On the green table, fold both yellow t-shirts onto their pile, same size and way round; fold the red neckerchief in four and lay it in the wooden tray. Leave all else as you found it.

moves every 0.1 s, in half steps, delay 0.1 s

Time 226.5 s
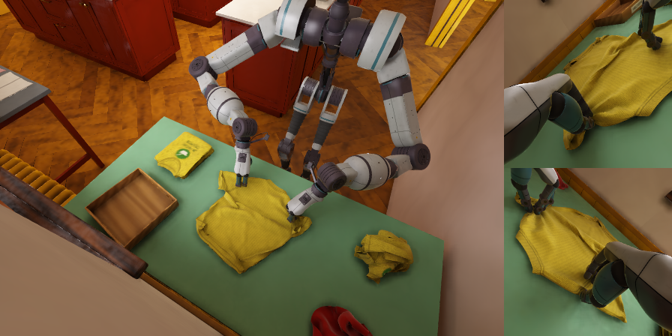C554 R496736403500600500480500402023t521535654i530579654m506577654e443679529 L550736359500600500582500558000t519456654i526437655m506437655e678701411

R497506490t500505500i500497501m500496501
R497504490t500503500i500497500m500496500
R497506490t500503500i500497500m500496500
R497506490t500505500i500497501m500495500
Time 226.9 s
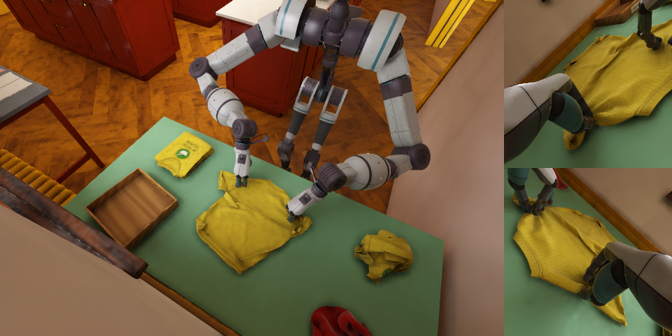C554 R496737402500600500480500402012t521539653i530573654m506571654e444679528 L550736359500600500582500558000t519456654i526437655m506437655e678701411

R497506490i500498501
R497506490t500506500i500497501m500496501
Rt500506500i500496501m500496501
Rt500506499m500495500
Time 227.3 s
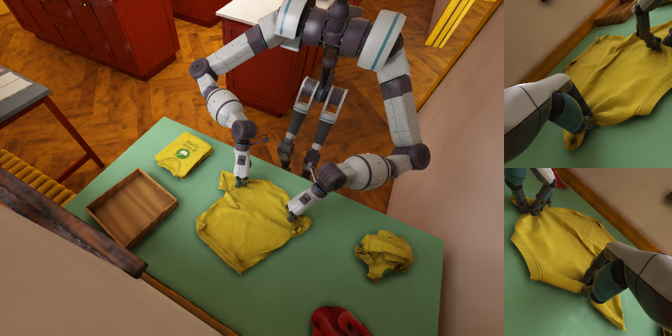C554 R496736400500600500480500402002t521544654i530567655m506565655e444679527 L550736359500600500582500558000t519456654i526437655m506437655e678701411

Rt500506500i500495500m500495500
Rt500507499i500494499
Rt500505499i500496499m500498499
Rt501515495i500490496m500495497
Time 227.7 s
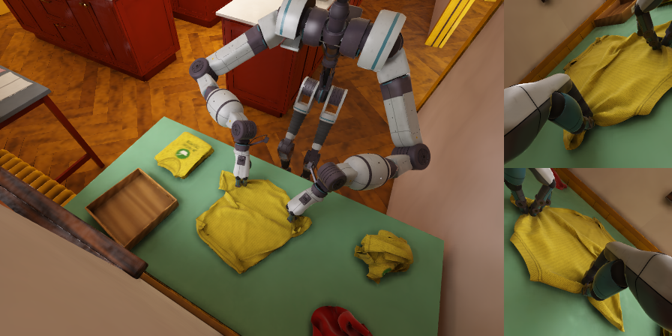C554 R496736400500600500480500402000t521546654i530564655m506562655e444679527 L550736359500600500582500558000t519456654i526437655m506437655e678701411

Rt502523492i499485494m501492496
Rt503526490i499483493m501491496
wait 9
R498492498498498500500 L502490500498498502500
R495474494494498501500 L502474500496498504500
R491448491490496501500 L502448500495498507500
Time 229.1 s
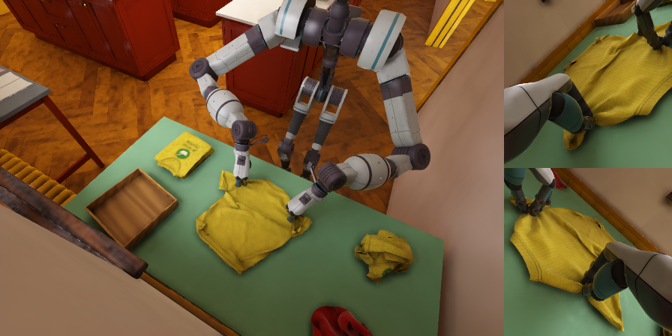C554 R495735400500600499481499402000t521547654i530563655m506561654e443679527 L550735359499600499581501558000t519456654i526437655m506437655e679701411

R489432489488496501500 L502432500493496509500
R487424487488496503500 L502424502493496511500
R487424485488496503500e484468503 L502426502493496511500
R486424483486494501500 L502426500493496511500
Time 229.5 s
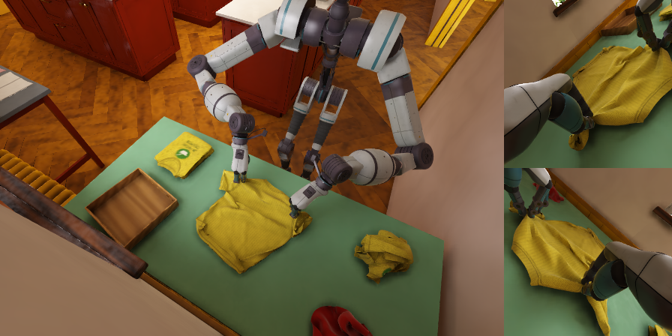C554 R493722397498600491483491402000t521547654i530563655m506560654e441674528 L550722359493600494579509560000t519456654i526437655m506437655e682698410

R486426481486494501500 L502426500493496511500
R484428481486496501500 L502428500493496511500
R484426481486500501500 L500426498491498511500
R486426481486500501500e490476497 L497426492491498511500
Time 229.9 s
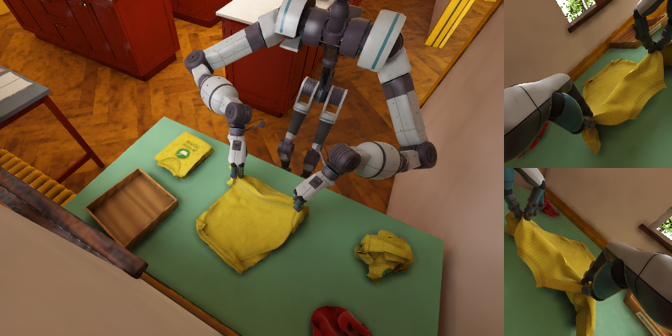C554 R490707393498598482487482403000t521547654i530563655m506561654e439669529 L550707359486598489577518561000t519456654i526437655m506437655e683696409

R486426479486500503500e492476495 L493426489491498511500
R484426477486502503500e492478495 L490428481491498511500
R484426477484502501500 L486426477491498511500
R484428477484502501500 L484428473491498511500
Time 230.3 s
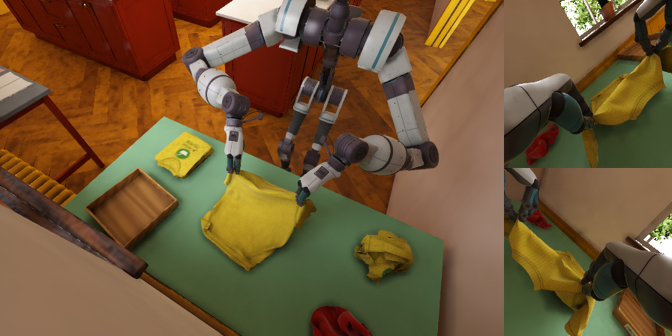C554 R487691388496596472486472405000t521547654i530563655m506561654e437665528 L548692356478596482574528561000t519456654i526437655m506437655e681693406

R484428475486502503500 L483426469491498513500
R482428474486502503500 L483428465491498513500
R482430474484502501500e497482488 L483430465491498511500
R484432473484502501500 L481430466489500511500
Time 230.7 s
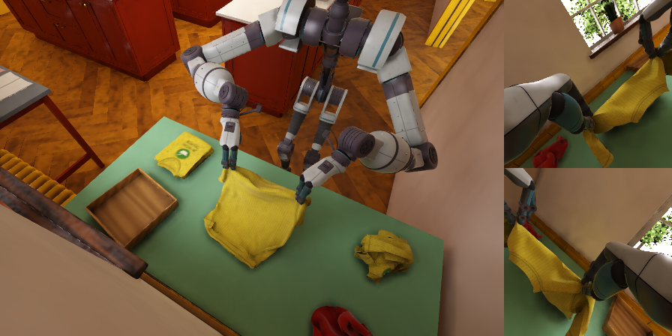C554 R483677383494593463486463408000t521547654i530563655m506561654e436662526 L545677349471593476571537560000t519456654i526437655m506437655e676691402

R481430472484502503500 L479430466489500511500
R483432471486502503500 L481432466491498511500e476482478
R481432470486502503500 L483432465491498511500
R481432468488502501500 L483432467491498511500
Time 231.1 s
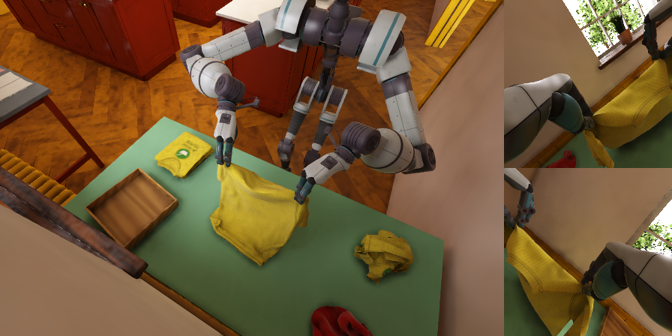C554 R480663376492589454485453413000t521547654i530563655m506561654e436659522 L540663342465589470567546558000t519456654i526437655m506437655e671687397

R479432466488502501500e500480476 L481432466491498511500
R481430466488502503500 L481432466493498509500
R479432464488502503500 L479432464493498509500
R479434464488502503500 L479434462493498509500
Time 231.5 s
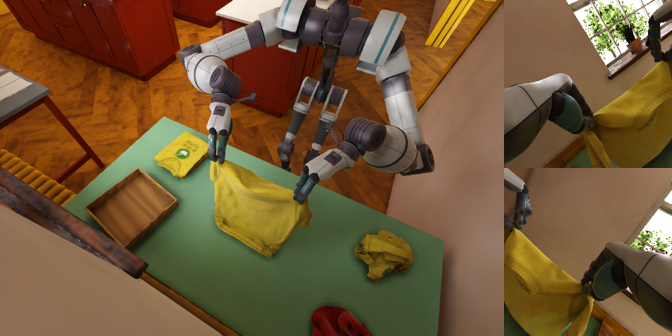C554 R476649369490585448485447417000t521547654i530563655m506561654e436655516 L536649335460585465564553556000t519456654i526437655m506437655e664683393

R477436462488502501500 L478436460491498509500
R476436460488502501500 L478436460491498509500
R476438458488502503500e503480470 L478440458491498511500
R476442456488502503500 L476442458493498511500
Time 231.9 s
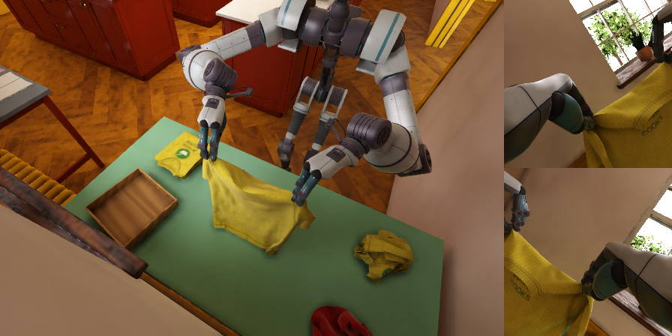C554 R471636361489580442484441421000t521547654i530563655m506561654e437652510 L532636326456580460560559554000t519456654i526437655m506437655e657678389

R474444456488502503500 L476444456491498509500
R472448452488500503500 L474446452493498509500
R470450450488500503500 L471450448493498509500
R467454447488500501500 L469454444493498509500
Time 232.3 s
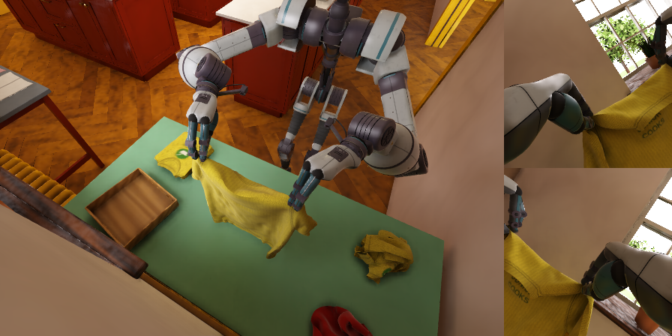C554 R466625351487576436485435426000t521547654i530563655m506561654e439649503 L526625317451576457556565551000t519456654i526437655m506437655e649673385

R469456446490500501500 L469458444493500507500
R474464454492500503500e511486467 L474466452493500507500
R481474466492500503500e508486477 L481474466
R488486483 L490488483
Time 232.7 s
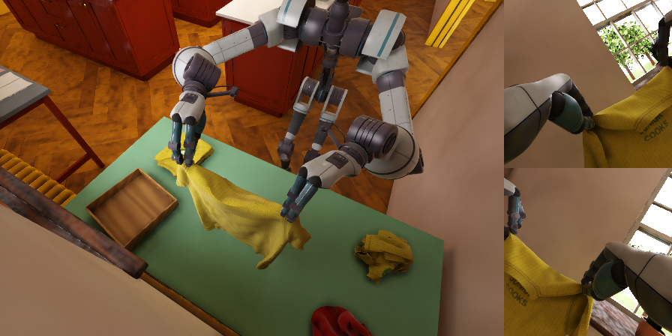C554 R460617341486572432486431429000t521547654i530563655m506561654e441646496 L520617307448572453553570549000t519456654i526437655m506437655e641669383

R495494494
hold
hold
hold
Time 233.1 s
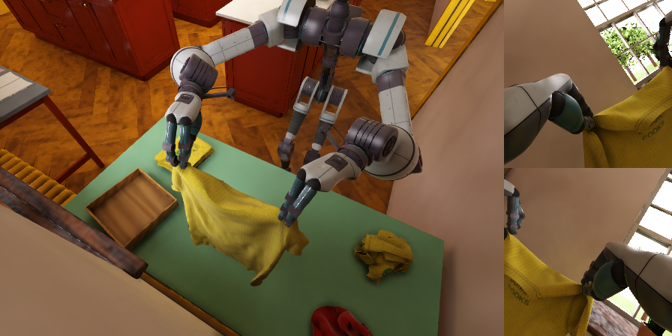C554 R459616340486571431486429431000t521547654i530563655m506561654e442646496 L520615305448571453552570548000t519456654i526437655m506437655e641668383

hold
hold
hold
hold
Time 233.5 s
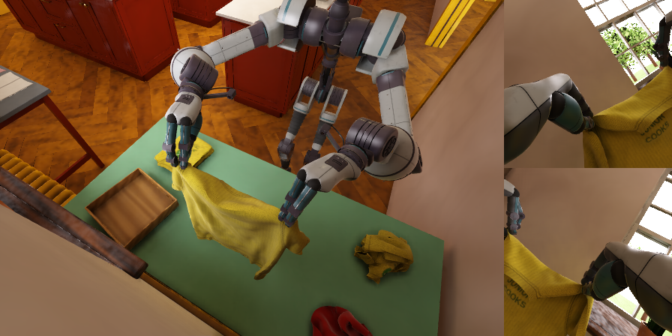C554 R459616340486571431486429431000t521547654i530563655m506561654e442646496 L520615305448571453552570548000t519456654i526437655m506437655e641668383

hold
hold
hold
hold
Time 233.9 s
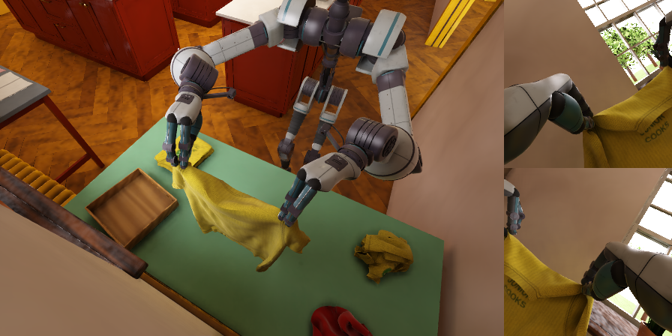C554 R459616340486571431486429431000t521547654i530563655m506561654e442646496 L520615305448571453552570548000t519456654i526437655m506437655e641668383

L500500500
hold
hold
hold
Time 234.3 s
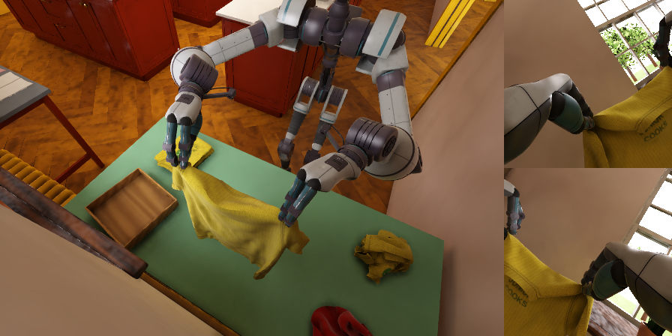C554 R459616340486571431486429431000t521547654i530563655m506561654e442646496 L520615305448571453552570548000t519456654i526437655m506437655e641668383

hold
hold
hold
hold
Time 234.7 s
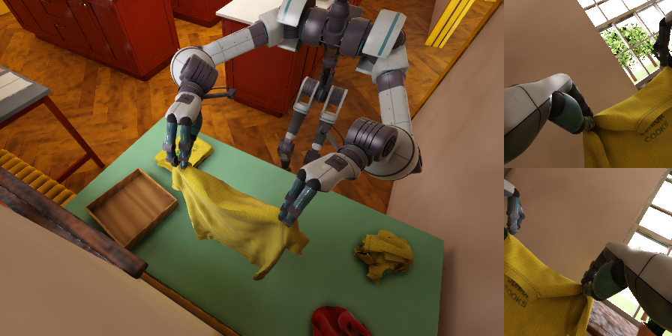C554 R459616340486571431486429431000t521547654i530563655m506561654e442646496 L520616305448571453552570548000t519456654i526437655m506437655e641668383

hold
hold
hold
hold
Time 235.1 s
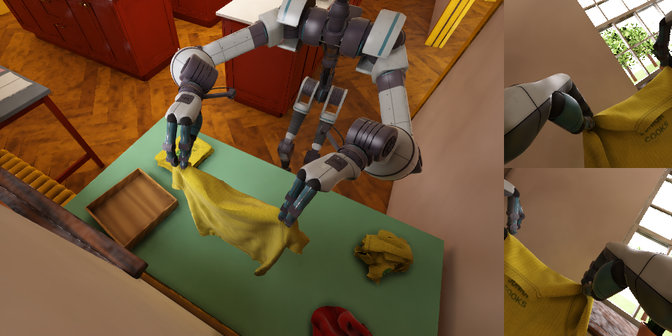C554 R459616340486571431486429431000t521547654i530563655m506561654e442646496 L520616305448571453552570548000t519456654i526437655m506437655e641668383

hold
hold
hold
hold
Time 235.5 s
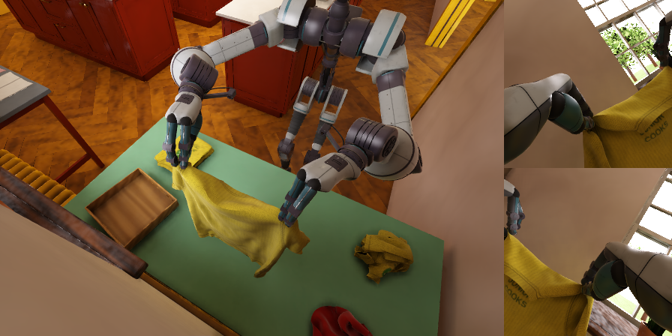C554 R459616340486571431486429431000t521547654i530563655m506561654e442646496 L520616305448571453552570548000t519456654i526437655m506437655e641668383

hold
R495502490 L495502490
R488502481 L490502479
R479506468 L483508465
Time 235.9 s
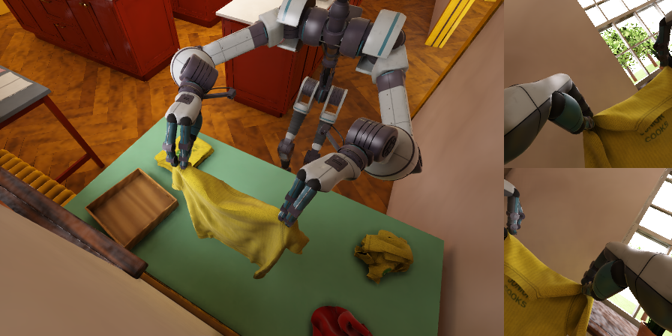C554 R458616339486571431486429431000t521547654i530563655m506561654e442645494 L519616304448571453552570548000t519456654i526437655m506437655e640667383

R472512460 L478512458498500500500
R472518456500502500500 L476518456
R474520460 L478518458
R479520464 L481522464
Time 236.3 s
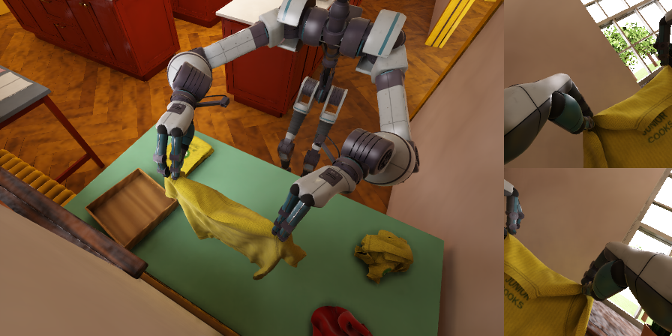C554 R453618331486571431486429431000t521547654i530563655m506561654e445645489 L515618296448571452553570548000t519456654i526437655m506437655e635666382

R479524468 L483526467
R481530470 L483534469
R481536472e507506487 L485538469
R486536477 L488536475e496506500
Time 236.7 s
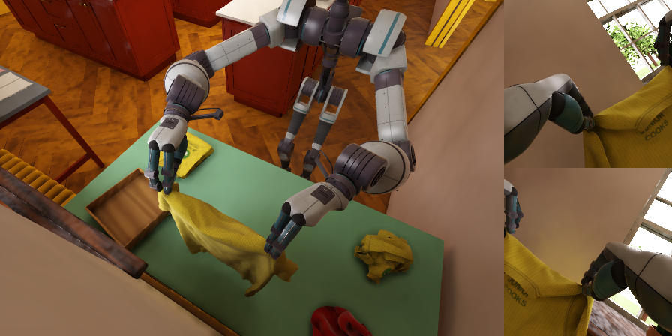C554 R449624324486571431486429431000t521547654i530563655m506561654e447646486 L511624289448571452552571548000t519456654i526437655m506437655e632666382

R491528485 L491526485
R497512494 L497510492
R500502500 L500504500
R500500502
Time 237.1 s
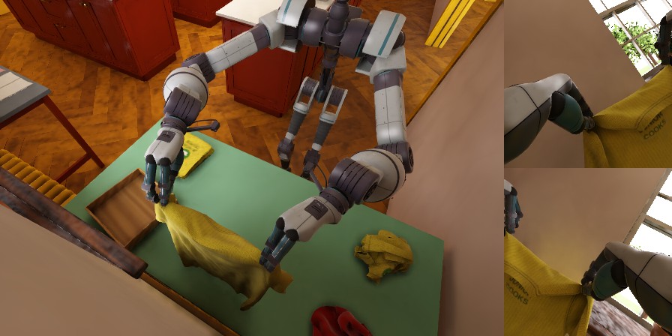C554 R448629321485571431486429431000t521547654i530563655m506561654e448647485 L510629286448571452552571548000t519456654i526437655m506437655e632666382

hold
hold
hold
hold
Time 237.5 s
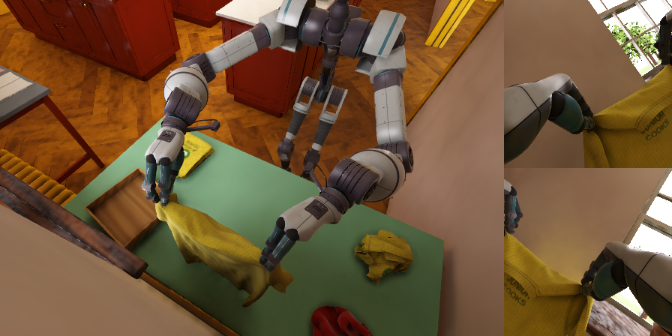C554 R448629322485571431486429431000t521547654i530563655m506561654e448648485 L510629286448571452552571547000t519456654i526437655m506437655e632667382

hold
hold
hold
hold
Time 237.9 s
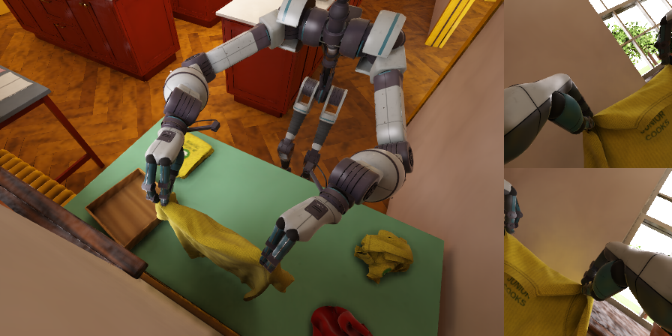C554 R448629322485571431486429431000t521547654i530563655m506561654e448648485 L510629286448571452552571547000t519456654i526437655m506437655e632667382

hold
R505506508502500498500 L505506510502500500500
R512514519504498498500 L512514519504500498500
R519526532508498497500 L519526532504502496500
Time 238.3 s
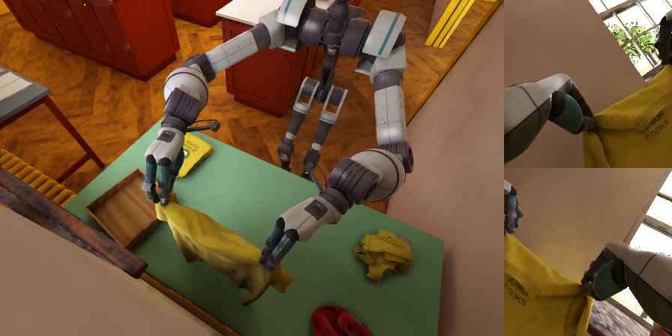C554 R448630322486571431485430430000t521547654i530563655m506561654e447648486 L510630287448571453552570548000t519456654i526437655m506437655e633668383

R524532542510498499500 L524530540505502493500
R524536546512498499500 L526536546507502491500
R526536546510498497500 L526536546507502491500
R526538546510498497500 L526536546507502491500
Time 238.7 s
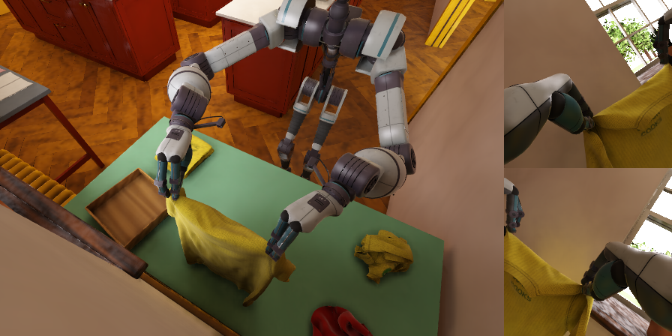C554 R453636331487576436486434426000t521547654i530563655m506561654e444651493 L515636296451575456556566550000t519456654i526437655m506437655e640673385

R526540546512496497500 L526538546509502493500
R526536544512496497500e485500535 L524538546509504491500
R524538544512498497500e485500533 L526538544507504491500
R526538544512498499500e487502533 L524538544507502491500
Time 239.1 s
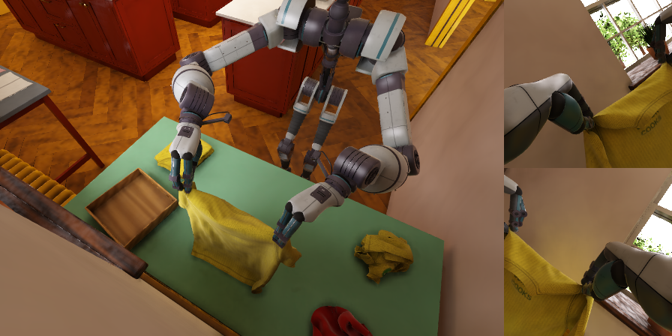C554 R458644340490580441486440421000t521547654i530563655m506561654e441653500 L520644305454580460560560552000t519456654i526437655m506438654e647677387

R526540544512498499500 L524540546509502491500
R526536544512498497500 L524536544509502491500
R524540544514498497500 L524538544509502489500
R526540544514498497500 L526540544509502489500
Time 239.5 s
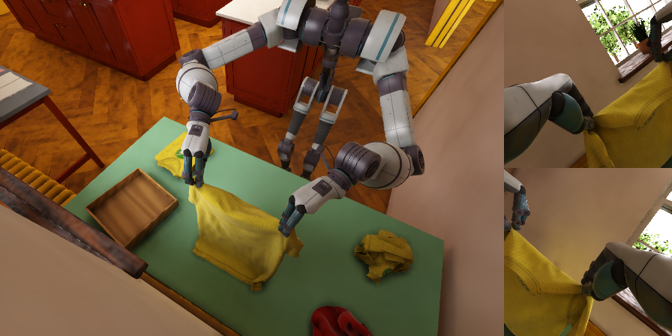C554 R463652349492584447486446417000t521547654i530563655m506561654e439655506 L525652314459584465564554555000t519456654i526437655m506438654e654680389

R526538542514498499500 L524538544509502489500
R526540544514498499500 L524540544509502491500
R526540544514498499500e492500525 L524540544509502489500
R524540544514498497500e490498527 L524540542509502489500
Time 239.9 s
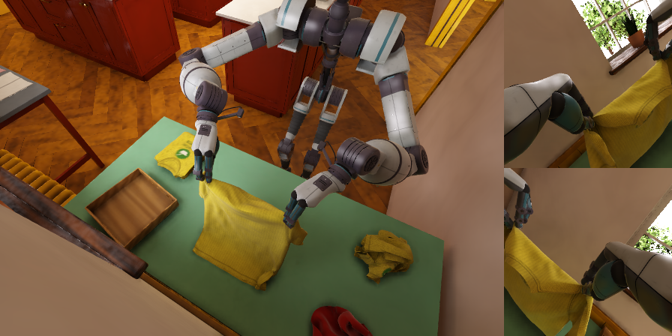C554 R469660358493589454486454412000t521547654i530564655m506561654e438656511 L531660323464588470568547557000t519456654i526437655m506438654e660683392

R524538542514498497500e492498525 L524538544509502489500
R526540542514498497500e494502523 L524542544509502489500
R526540542514498499500 L524538544509502491500
R526540544514498499500 L524540544509502489500
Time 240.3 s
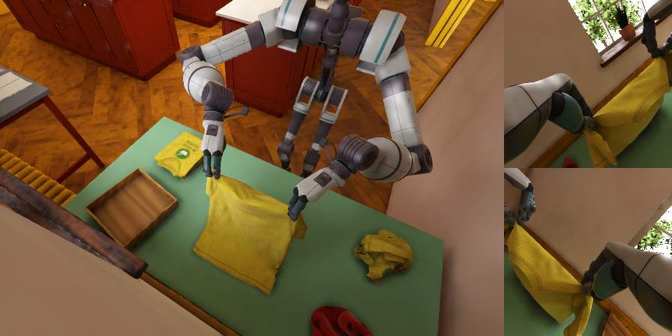C554 R474668367495592462487462409000t521547654i530564655m506561654e437656516 L536668332470592475571539558000t519456654i526437655m506438654e666685394

R526540544516498499500 L524540544509502487500e529498508
R526538544516496497500 L524538544511502487500
R526538542518496496500 L524538544511504487500
R526540542518496498500 L524538544513504485500
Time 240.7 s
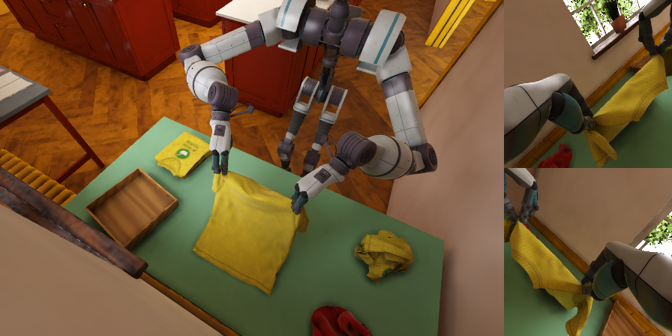C554 R479676377497596471488471405000t521547654i530564655m506561654e436657520 L541676341477596482575530559000t519457654i526437655m506438654e671685396

R526536542520498498500 L524538544513504485500
R526538544520498498500 L522538544513502485500
R526538544520498496500e497496506 L524540544511502485500
R526540542518498498500e497496506 L524538544511502485500
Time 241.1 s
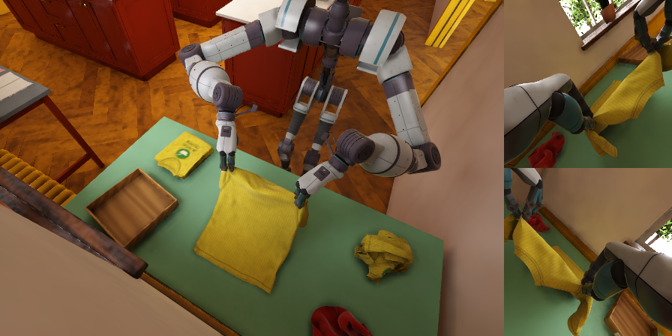C554 R484684386498599483489483402000t521547654i530564655m506561654e436657522 L546684351486598490578517559000t519457654i526438655m506438654e675685397

R526538542518496498500 L524538544511504485500
R526538542518496498500 L522538542513504485500
R526540542520498496500 L522542542513504485500
R526542540520498498500 L522542542511502485500
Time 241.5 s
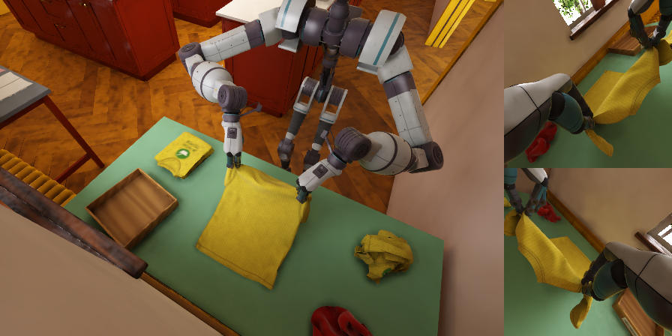C554 R489692395500600495491495400000t521547654i530564655m506561654e435658523 L551692360496600497581505559000t519457654i526438654m506438654e678686399

R526542540520496498500 L522542542511504483500
R524544540518494498500 L522542540511504483500
R523544538518494498500 L522544540511504483500
R523546538520496498500 L522546540511504485500
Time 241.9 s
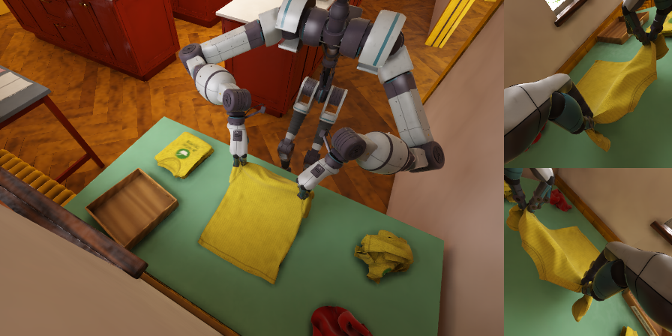C554 R494700404501600508494508400000t521547654i530564655m506561654e436660524 L556700369506600504582493556000t519457654i526438654m506438654e679687400

R523544536520496498500 L519544538511504485500
R519538530516496501500e502502496 L517538531511504487500
R514528521510498501500 L510528523507504491500
R507514511506498499500 L507514511504502496500
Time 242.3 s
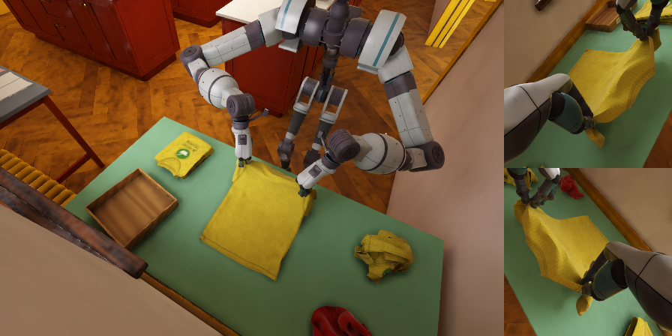C554 R499709411501598519497519402000t521547654i530564655m506561654e437661523 L560708376516598510582481553000t519457654i526438654m506438654e680688401

L503506506
hold
hold
hold
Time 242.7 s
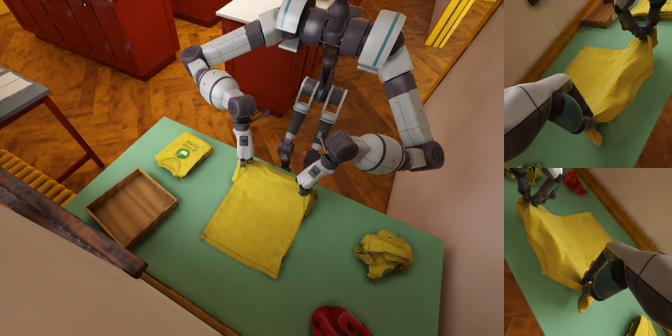C554 R499710412501598521498521402000t521547654i530564655m506561654e437661523 L561710377517598511583480553000t519457654i526438654m506438654e680688402

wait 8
R503500506502500504500 L502500504499500494500
R507500509505500508500 L505500510497500490500
R511502513509500513500 L505500516493502485500
R514504517512498517500 L508504519492502481500
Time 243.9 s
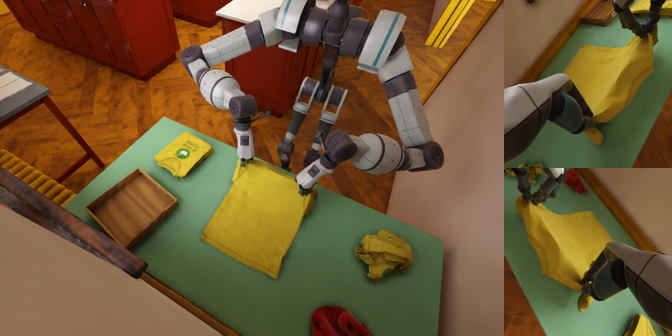C554 R500710413498597523497523403000t521547654i530564655m506561654e437661521 L562710378521597510582477553000t519457654i526438654m506438654e679687400

R516504517514498519500 L508504521492502479500
R516504517514498519500 L508504519490502479500
R513506515514498519500 L506506520490502479500
R511506515514498519500 L506506518492502479500
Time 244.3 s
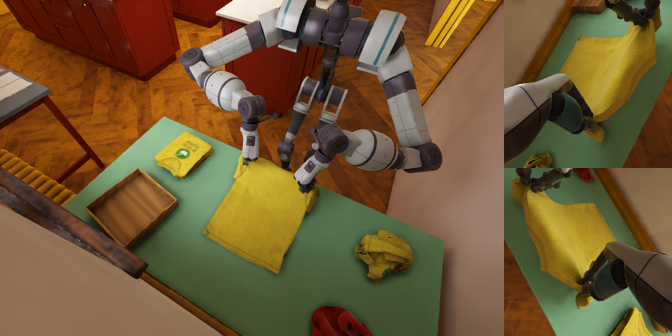C554 R502711417486594531495531405000t521547654i530564655m506561654e439660513 L564710382535594503579469553000t519457654i526438654m506438654e674686398

R511508513514498519500 L504508518492502479500e471490485
R511510511514498519500 L503510516492502481500e476478478
R509514509509500515500 L503512512493500485500e486474479
R507518509507500509500 L505516510497500490500e497480486
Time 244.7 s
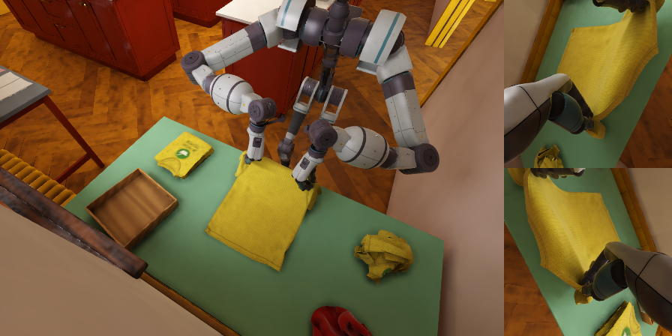C554 R504712420474588539492538408000t521547654i530564655m506561654e441660506 L565712385547588497575462554000t519457654i526438654m506438654e669683394

R507524509 L505524510e506494497
R505530510 L505532510
R505538508 L505538510500500500500
R502536504e501510508 L503536506
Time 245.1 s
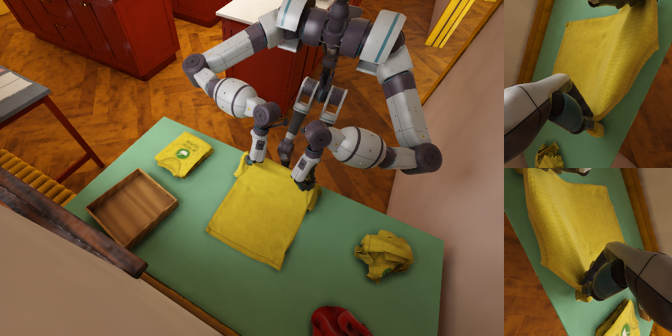C554 R505717422471587541490540409000t521547654i530564655m506561654e442663506 L566717387550587497574460555000t519457654i526438654m506438654e670683395

R502538504 L502538502
R500534502 L502536500
R500536502 L502534500
R500534500 L500534500
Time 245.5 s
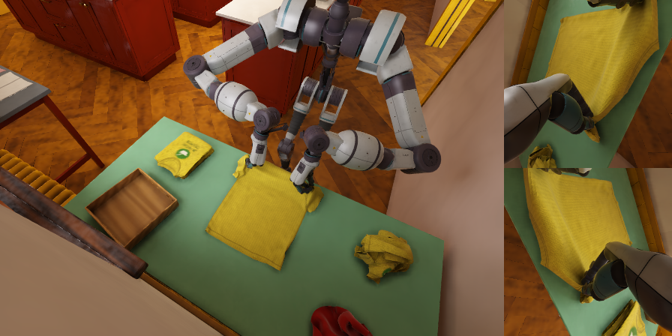C554 R505725422471587541490540409000t521547654i530564655m506561654e443666507 L567724387550587497573460555000t519457654i526438654m506438654e672686397

R500534500 L500534500
R500534500 L500534500
R500528498 L500528500
R500520500 L500520500
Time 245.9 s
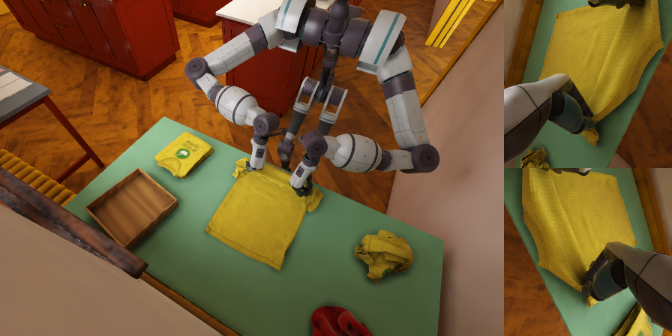C554 R505731422471587541490540409000t521547654i530564655m506561654e444669508 L566731387550587497573460555000t519457654i526438654m506438654e672688398

R500510500 L500510500
hold
hold
hold
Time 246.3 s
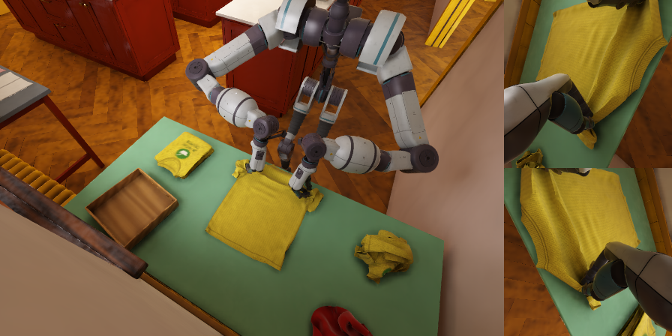C554 R505733422471587541490540409000t521547654i530564655m506561654e444669508 L566733387550587497574460555000t519457654i526438654m506438654e672689399

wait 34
R500500502t503523491i498484493m500493496 L502500500i503516494m500506497
R500500504t502513495i499494497m500502499 L506500501t504484494i503507497m500498499
R499500508t501493499i500512501m500512499 L508500503t502503498i503487501m499483501
R499500510t501480500i501524500m501527501 L508500505t501517499i502476500m500476501
R501500512t501476500i500524499m500523500 L509500507t501520499i501473500m500481500
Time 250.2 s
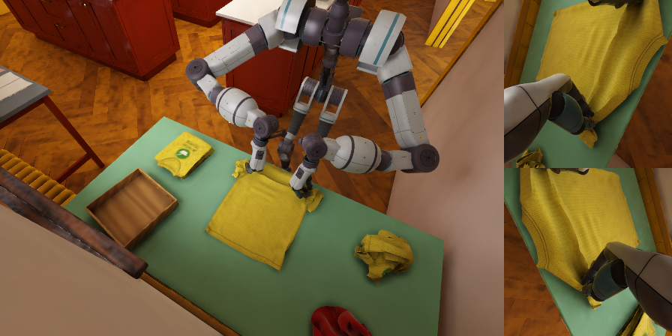C554 R505733423471587541490540409001t521547652i530569655m506567653e444669509 L568733388550587497574460555004t521456653i529434655m506429654e674688399

R501500510498498498500t500482501i500518499 L509500507t500516500i501482499m500485500
R501500510t500493500m500507500 L508500505t500506500i500491500
R499500510 L508500505i500494500
R499500512e494492505 L510500505i500495500
